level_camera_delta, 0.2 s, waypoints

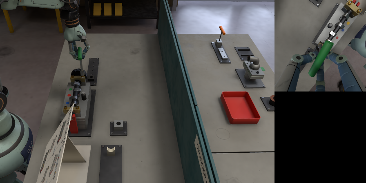R -244 718 1005, 10 99 -12, -99 8 -11, 4, tips 0 -12 147, 9 6 146, -5 4 146. Base. Camera 977, 2 68 73, 100 -3 0

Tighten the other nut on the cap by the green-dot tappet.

R499505501500501500496t501514493i488486490m503495497 B500500500
